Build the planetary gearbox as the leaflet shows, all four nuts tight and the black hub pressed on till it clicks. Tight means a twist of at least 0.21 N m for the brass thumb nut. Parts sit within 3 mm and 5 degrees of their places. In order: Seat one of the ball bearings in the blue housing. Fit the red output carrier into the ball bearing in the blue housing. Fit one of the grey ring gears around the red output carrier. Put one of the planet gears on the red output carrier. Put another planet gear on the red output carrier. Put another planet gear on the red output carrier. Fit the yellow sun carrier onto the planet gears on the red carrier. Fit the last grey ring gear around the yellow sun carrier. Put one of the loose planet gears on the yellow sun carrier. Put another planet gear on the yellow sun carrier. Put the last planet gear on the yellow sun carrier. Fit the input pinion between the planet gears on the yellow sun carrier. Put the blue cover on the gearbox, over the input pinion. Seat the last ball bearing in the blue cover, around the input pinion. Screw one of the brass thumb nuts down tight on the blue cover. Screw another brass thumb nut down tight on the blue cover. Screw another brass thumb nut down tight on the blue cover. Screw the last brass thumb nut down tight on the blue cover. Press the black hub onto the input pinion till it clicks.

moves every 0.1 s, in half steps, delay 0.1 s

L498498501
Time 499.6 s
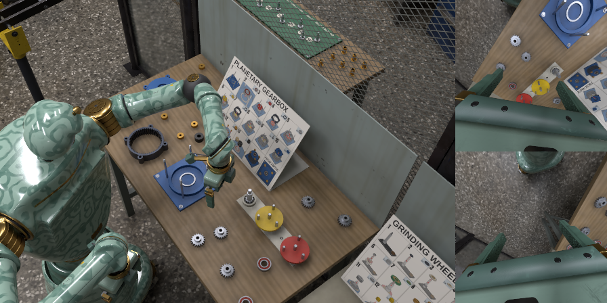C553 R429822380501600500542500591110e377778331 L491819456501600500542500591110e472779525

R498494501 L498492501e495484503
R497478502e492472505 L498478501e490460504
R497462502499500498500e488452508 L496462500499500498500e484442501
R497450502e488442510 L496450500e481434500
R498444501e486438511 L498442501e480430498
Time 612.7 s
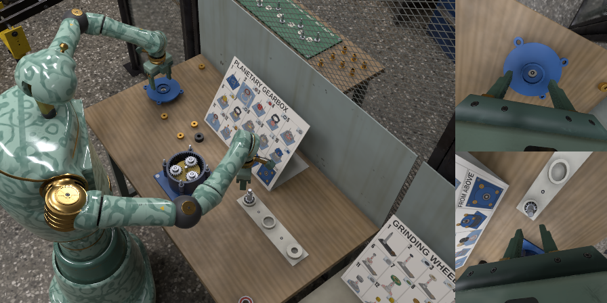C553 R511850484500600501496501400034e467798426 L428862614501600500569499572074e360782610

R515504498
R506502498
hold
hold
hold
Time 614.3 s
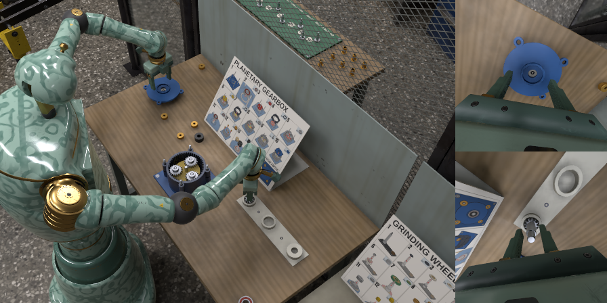C553 R516866483501600501496501400034e464803432 L428862614501600500570499572074e360782610

hold
R499500498499500498475
hold
hold
hold
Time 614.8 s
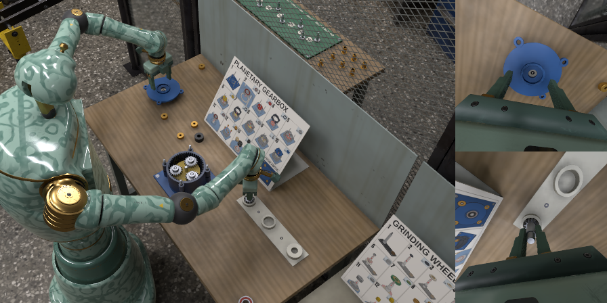C553 R516866483502600500496500400019e464803431 L428862614501600500569499572074e360782610

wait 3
R500488500
R500476500
R500460500
R496450500
R489454498
R479466497
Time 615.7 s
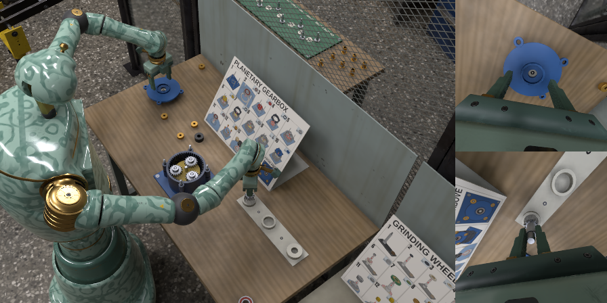C553 R516859483502600500496500400018e466801429 L428862614501600500570499572074e360782610

R468474499501498502500
R460476500
R443472500
R426468502498498501500
R411462509499496503500
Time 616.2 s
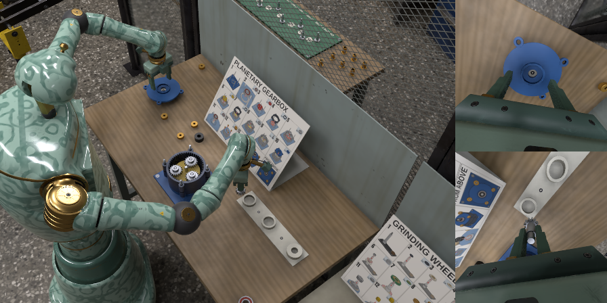C553 R506851483502600501496501400018e467800421 L428862614501600500569499572074e360782610

R405460518499496503500
R406462527499496503500
R407468536499496503500
R411478543
R414488548500496500500
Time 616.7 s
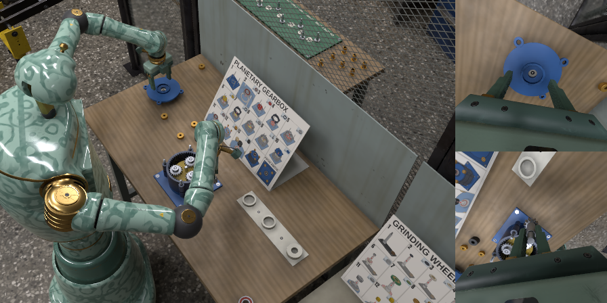C553 R482841489502600501500501400018e469795417 L428862614501600500569499572074e360782610

R429494548500496500500
R442496544
R454498539501498502500
R464500533
R477504519500498500500
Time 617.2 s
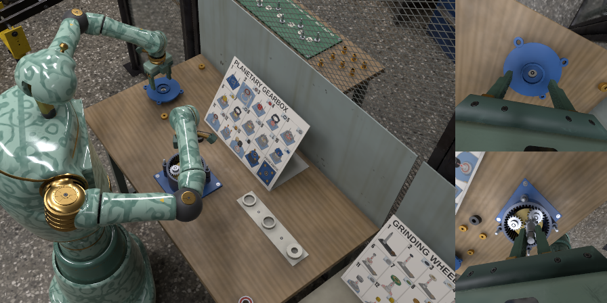C553 R463840501502600501503501400018e468793429 L428862614501600500569499572074e360782610

R488506510
hold
hold
hold
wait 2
R497506499 L500508500
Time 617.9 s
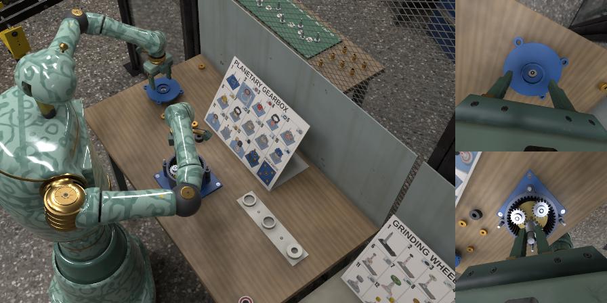C553 R460841504502600501503501400018e467794432 L428862614501600500569499572074e360782610

R497516499500502500500 L503516501
R499518498 L506526501
R499516498 L504532502
R499516498 L502526499
R499518498 L500514500500500500472
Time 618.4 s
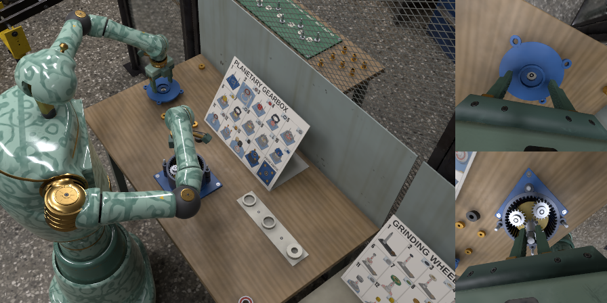C553 R460845504501600501503500400018e467796432 L429867614501600500569499572074e362784609

R499518498 L500506500
R499518498
R497516499 L499500498
R497514499
hold
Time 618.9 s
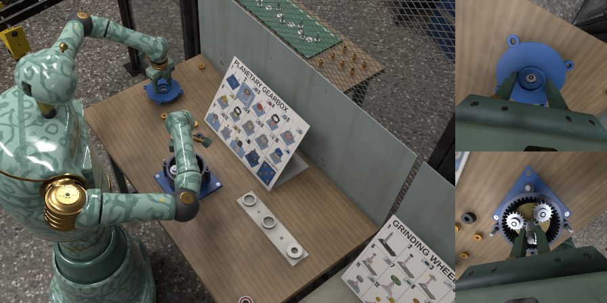C553 R460850504502600501503501400018e465800432 L429869614501600500569500572057e363784609

R499502498
hold
hold
R499502498500500500515
R499502498500500500512
R500502500
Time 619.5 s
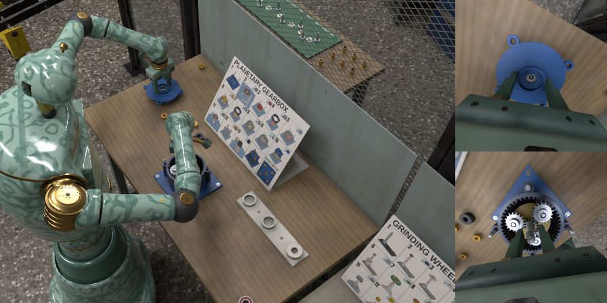C553 R460851504502600501503501400034e465801432 L429869614501600500570499572057e363784609

hold
R500492500 L500494500
R500480500 L500482500
R499466498 L502470496
R499450498 L502464489e494484502
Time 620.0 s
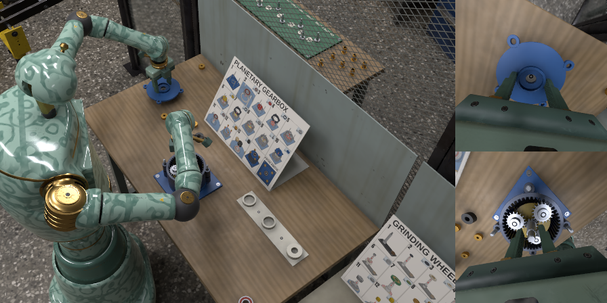C553 R460849504502600501503501400030e466800432 L429867614501600500569499572057e363784609

R501450497 L503466479e498484501
R502462492 L508472469
R507476481500502500533 L513476454
R512488471 L518474439
R520494457501502502500 L523470421
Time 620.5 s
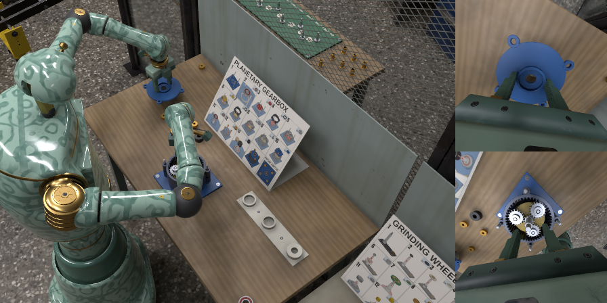C553 R461839501502600501502501400060e468791430 L432860605501600500569499572057e363781610

R526500443501504502500 L526468410
R530508429500506500500e503512430 L528468402
R537514413498506501500e498518416 L528468399
R541522405498506501500 L526466400e562486489
R541526405500506500500 L526466400
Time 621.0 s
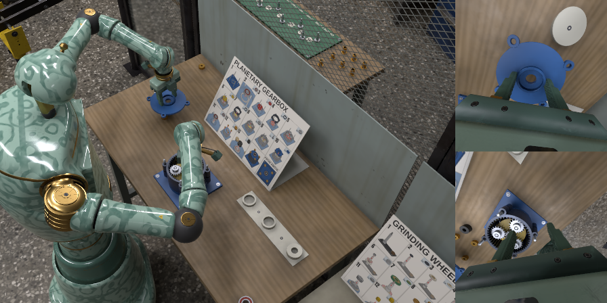C553 R470841482501600501497501400063e469793412 L439852580501600500569499572057e373780609

R541526405500506500500 L526466400500500500500
R541526405500506500500 L528466402
R541526405497506499500 L528466399
R541526405497506499500 L529466401
R541526405500506500500 L528468402
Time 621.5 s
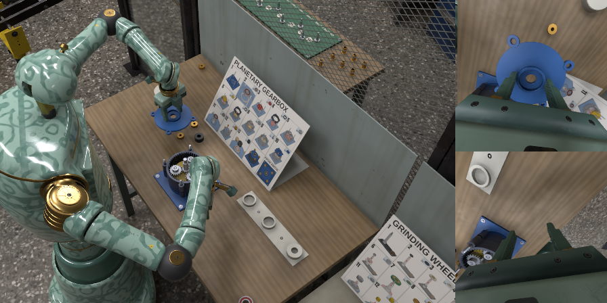C553 R482848456501600501492501400063e463798388 L447843552500600501569499572057e393776602

R541528405500506500500 L526470400
R543528404500506500500 L528472399
R542526407499506498500 L528478399
R541526405499506498500 L526484400
R541526405500508500500 L527490405
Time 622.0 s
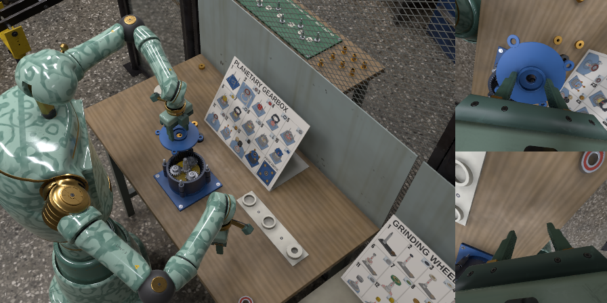C553 R494856430501600501486501401063e453799371 L454837524500600501569499572057e415770586

R541526405500508500500 L523494414
R541526405499506498500 L518496432
R539524409499506498500 L512496452
R538522414499506498500 L507496470
R534520424499504498500 L504496483
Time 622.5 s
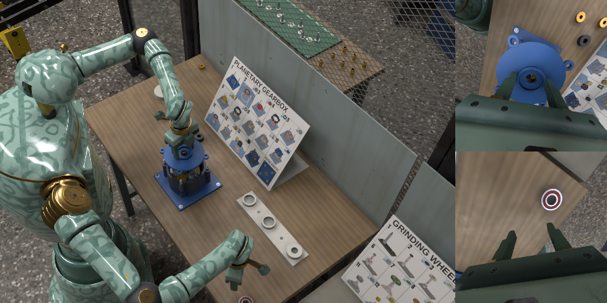C553 R506863403501600501480501402063e446798363 L459836505500600501569499572057e427768569

R527518438500504500500
R519512455
R512508474499502498500
R506504487
R501500494
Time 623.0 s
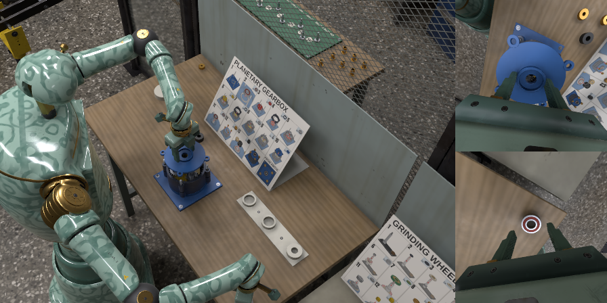C553 R512868390501600501477501403063e445799362 L460836503500600500569499572057e428768567

hold
hold
hold
hold
R500506500 L500506500
R499516503 L500516500502500499500
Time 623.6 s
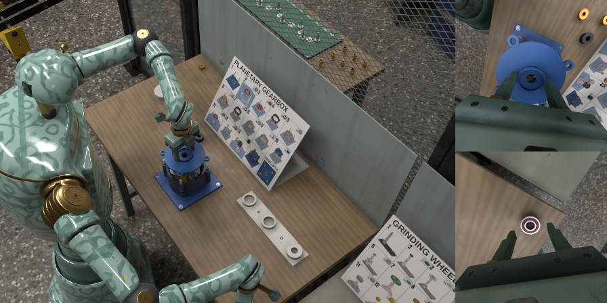C553 R512868389501600501477501403063e445799362 L460836504500600500569499572057e428768567

R499526503 L498524501
R499530503501500497500 L498526501
R498524501 L498526501
R497514499499500498472 L497524499
L499520498
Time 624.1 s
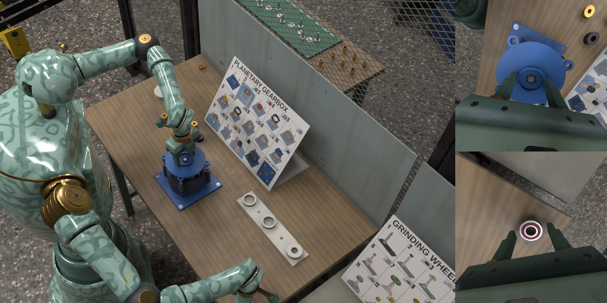C553 R512875390502600501477501403061e445802364 L460844504501600501569499572057e429773567

R498500501500500500500 L500516500
R500500500 L500520500
L499524498
L499520498
L499514498
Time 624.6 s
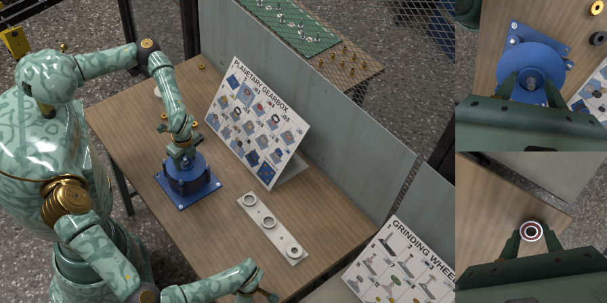C553 R512875390502600501477501403045e445802364 L460850504501600501569499572057e429777566

hold
hold
L499506498500500500514
L499506498500500500511
hold
L501502502
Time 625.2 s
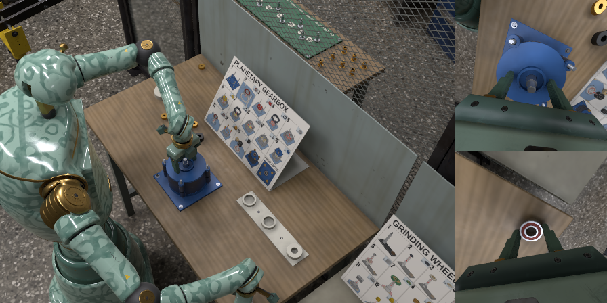C553 R512875390502600501477501403045e445803364 L460851503500600501570499572068e429779566

L501500502
R500490500 L501492502
R498480501 L499480503502498499500
R495472510 L496468505
R489470524 L493464512500496500475
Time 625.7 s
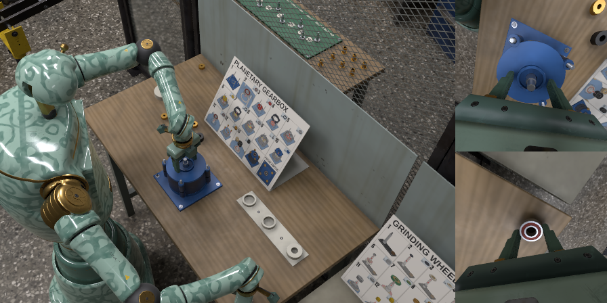C553 R512873390502600500477501403045e445802363 L460850504501600501569499572068e429777566

R485474533 L492472521500492500500
R481478541 L491482530500490500500
R473476555 L484488541500484500500
R466472574 L478490554500480500500
R460470587 L471502573500474500500
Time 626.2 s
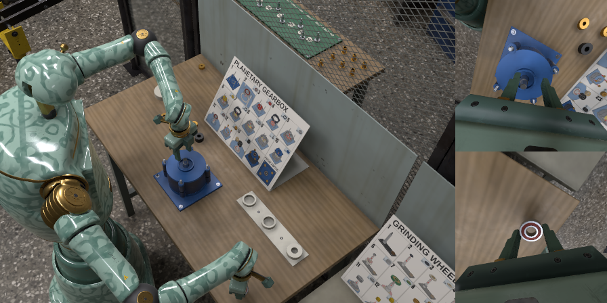C553 R507866400502600500477501403045e445800362 L458843510501600501563499578043e425772573

R458470591 L467516585501470502500
R458468593 L467526590501468502500
R456468592 L466532588500468500500
R458468593 L464536589500468500500
R458468593 L464536589500468500500
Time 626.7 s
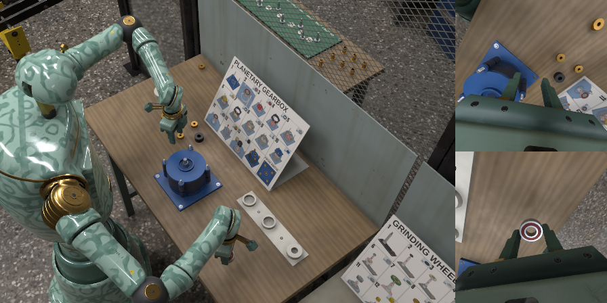C553 R496858425502600500477501403045e450800368 L449848533501600501538499592043e410773591

R458468593 L465536591500468500500
R459468592 L467536590501468502500
R458468591 L466536588503468501500
R456470592 L467536585502468499500
R456470592 L469532581500470500500
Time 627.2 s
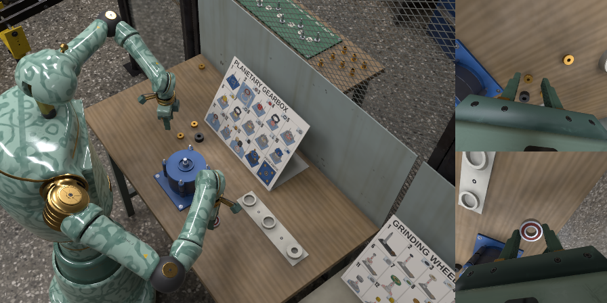C553 R484849451502600500477501403045e460799382 L440858558500600501508499600043e390778604

R456470592 L470530576500474500500
R456470592 L474526564502478499500
R458472591 L481520548502482499500
R459472592 L487512532500488500500
R458472591 L491508520500494500500
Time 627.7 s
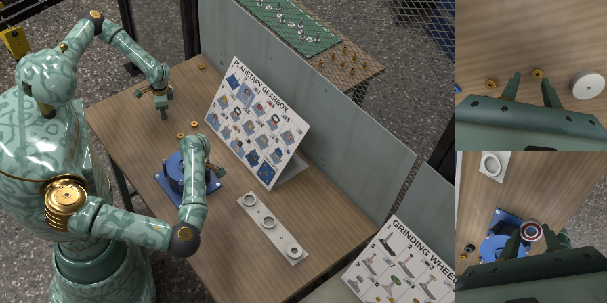C553 R472842477502600500477501403045e468794404 L433866577501600501484499599043e375781608

R461476584 L496504509
R466484574
R472490560e492498562
R476492548
R482496535 L499498498500498500500
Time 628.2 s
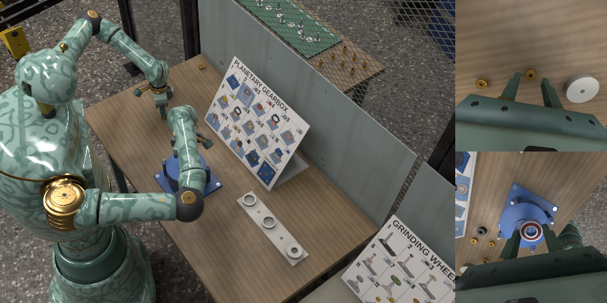C553 R463837499502600500477501403045e469789427 L432868580501600501481499598043e373781608

R490498521
R494498509
R498498501
hold
hold
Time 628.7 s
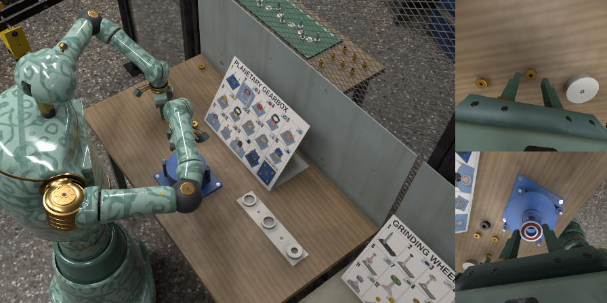C553 R460836504502600501477501403045e468789432 L432867580500600501480499598043e373781608

hold
R500508500 L500508500
R500518500 L503518501
R500526500501500502500 L503528501
R499530498 L502534499502500499500
R499528498 L500528500
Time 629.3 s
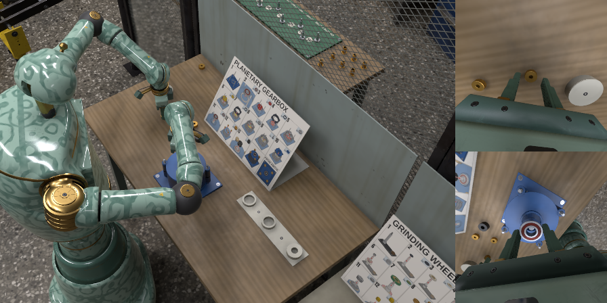C553 R460840504501600501477501403045e468792432 L433871580500600501480500598043e375783608

R499522498 L497516499499500498470
R499520498 L499506498
R499522498
R500520500
R500514500
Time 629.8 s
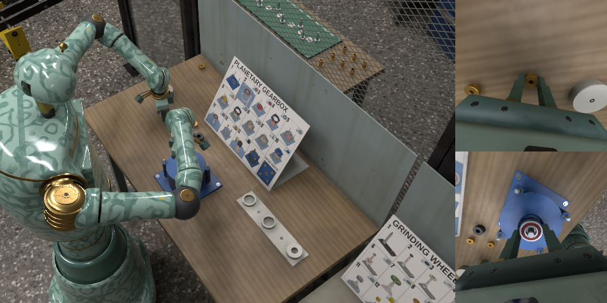C553 R460847504501600501477501403045e466797431 L433876580501600501480500598027e376785607

R497508499
hold
hold
R500502500500500500514
R500502500500500500510
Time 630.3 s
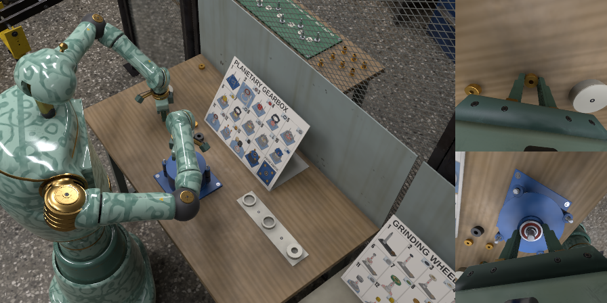C553 R460849504501600501477501403046e466798431 L433876580501600501480500598027e376785607

hold
hold
R499492498 L500494500
R499480498 L500484500
R499468498 L503474493500498500500
R500462496 L508468483500492500500
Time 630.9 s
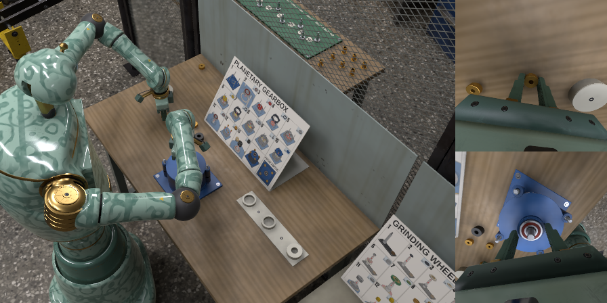C553 R460847504501600501477501403055e466797431 L433874580501600501480500598027e375784608

R502464489 L515466471500486500500
R504474481 L518470465501484502500
R505480463e507492467 L527468452500478500500
R508484442e509496447 L533462436500472500500
R512490421e508496426 L536456427500468500500
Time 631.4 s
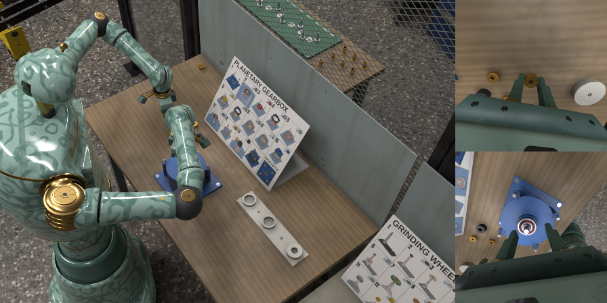C553 R461839499501600501477501403055e469791427 L437866572501600501467500594027e381781606

R515494405e504496405 L539454423500464500500
R516496395e496498396 L540454422500462500500
R515496393e487498394 L540456422500464500500
R516496390e479498392 L542454421499464498500
R517498392 L540454422499464498500
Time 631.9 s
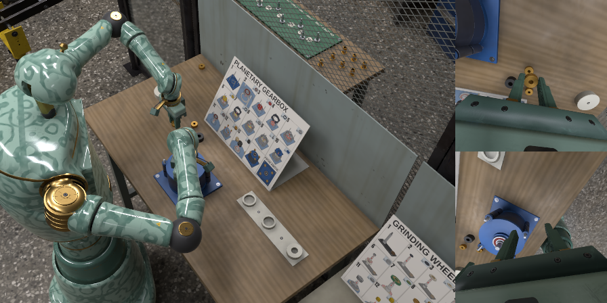C553 R465837474502600502477502403055e468791401 L448854551500600501437499578027e399775598

R515498393 L538458429499464498500
R515496393 L535462432499468498500
R515498393 L528470444500474500500
R517498392 L521478456500480500500
R516498395 L519486462499482498500
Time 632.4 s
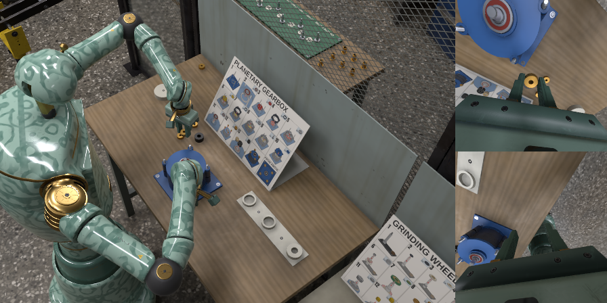C553 R470837444501600502477502403055e456789372 L458843532501600501416500554027e415767585

R514500403 L518490465499484498500
R513502413 L514494470500486500500
R511502429 L510496479500490500500
R507502448 L507498488499494498500
R505500466
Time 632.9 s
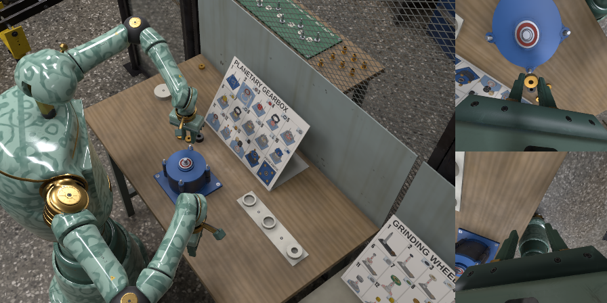C553 R474837419501600501477502403055e440785354 L463841523501600501409500542027e421764578

R501500483
hold
hold
R500500500
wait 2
L499508498501500502500
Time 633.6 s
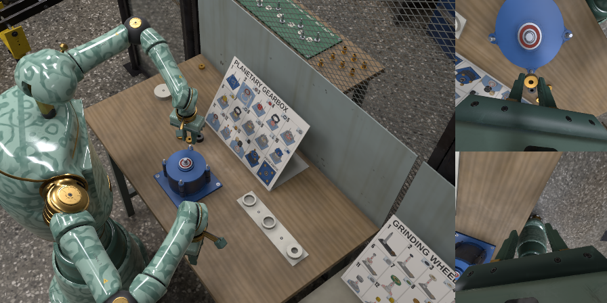C553 R475837414501600501477501403055e436784351 L463841522501600501409501541027e421764577

L499516498499500503500
L497520499
L498520501
L500518500
L500518500
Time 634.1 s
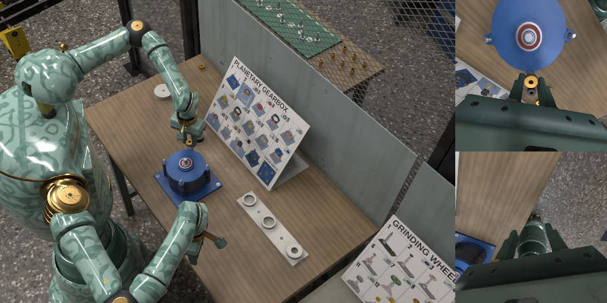C553 R475837414501600501477501403055e437784351 L463845522500600501409500541027e422767577

L498516501
L497512499
L499506498
hold
hold
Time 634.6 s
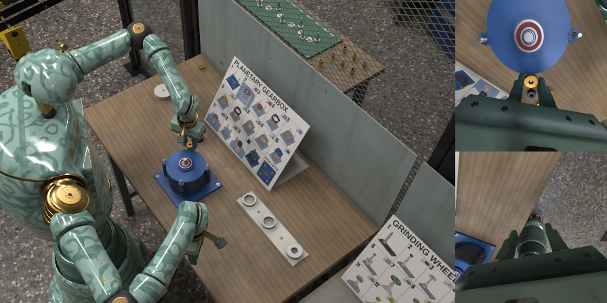C553 R474837414501600501477501403055e437784351 L463848522500600501409500541027e422769577

L499504498500548500500
R500498500 L497504499500596500500
L497504499498614501500
L499504498499614503500
L499504498501614502500
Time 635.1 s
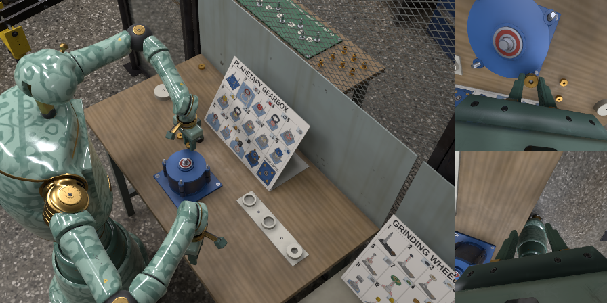C553 R475837414501600501477501403055e437784351 L463848522501600501446500584027e422773578

L499504498500614500500
L499504498499614503500
L499504498499614503500
L499504498500614500500
L499504498500614500500
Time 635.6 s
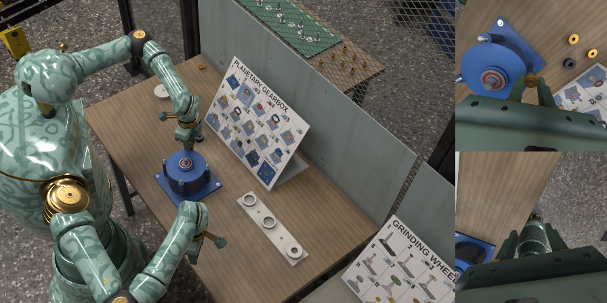C553 R474837414501600501477501403055e437784351 L463848523500600501549499587027e421780579

L499504498498614501500
L499504498498612501500
L499504498498612501500
L499504498498614501500
L498504497500614500500
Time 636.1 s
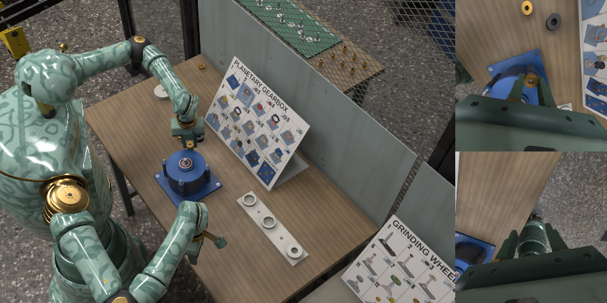C553 R474837414501600501477501403055e437784351 L463848523501600501600499497027e419787580

L498504497500616500500
L498504497499616503500
L498504497499614503500
L498504497498614501500e494534494
L498504497498614501500
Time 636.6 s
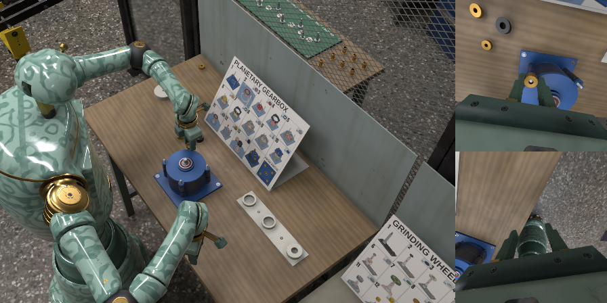C553 R475837414501600501477501403055e437784351 L463849523501600500544500410027e418793579

L498504497498614501500
L498504497498612501500
L496504498498614501500
L496504498498614501500
L496504498499614503500e494532487
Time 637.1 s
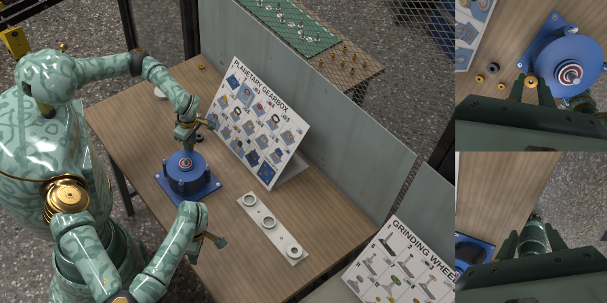C553 R475837414501600501477501403055e437784351 L463849522501600500441500419026e417800578

L496504498499606503500
L496504498498566501500
L499504498498524501500
hold
hold
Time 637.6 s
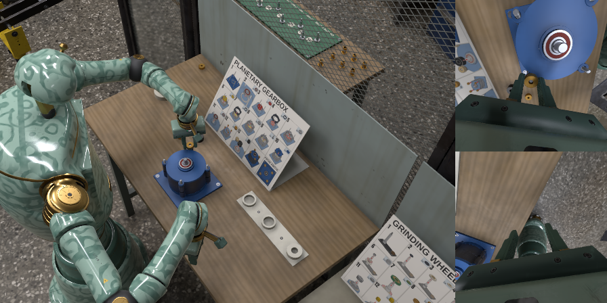C553 R474837414501600501477501403055e437784351 L463849522500600500402500479026e416805576

L497504499500500500515
L497504499500500500510
hold
hold
L499498498500492500500
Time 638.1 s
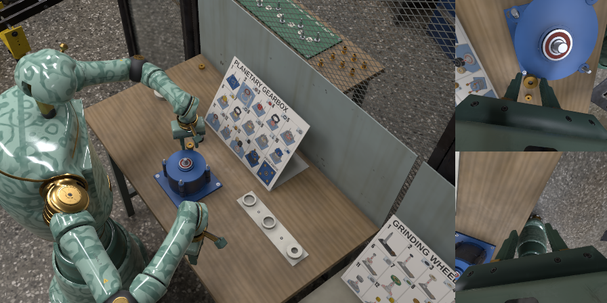C553 R475837414501600501477501403055e437784351 L463849522500600500402500479036e416806576

L499500498500450500500
L500500500500406500500
L499498503500388500500
L498498501502386499500
L499498498502382499500
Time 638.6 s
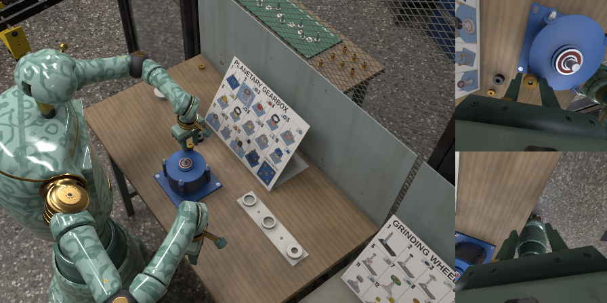C553 R475837414501600501477501403055e437784351 L463849522500600500431500428036e416802577

L500498500500384500500e503480505
L500498500500386500500
L498500501502384499500
L500498500502384499500
L500498500500384500500
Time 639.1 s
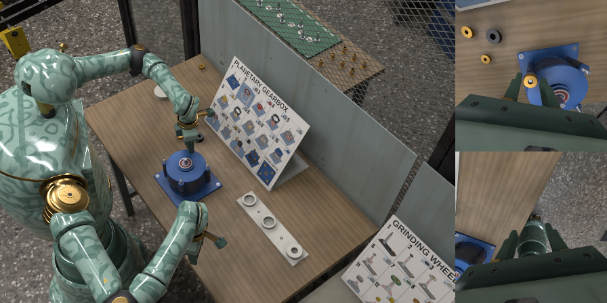C553 R475837414501600501477501403055e436783351 L463849522500600500535500406036e418795579

L500498500500386500500
L498498501502384499500
L497498499502386499500
L499498498500384500500
L500500500500384500500
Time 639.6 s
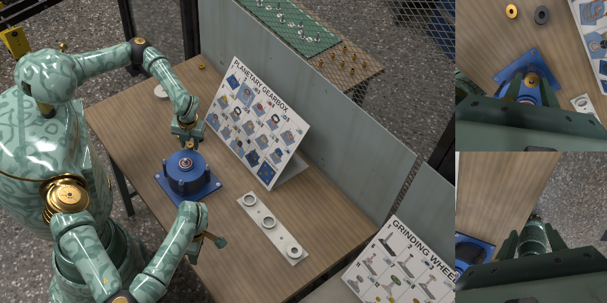C553 R475837414501600501477501403055e437783351 L463849522500600501600500491036e419787580

L500500500500382500500
L500498500500384500500e503480501
L498498501500384500500
L498498501502384499500
L499498498502384499500
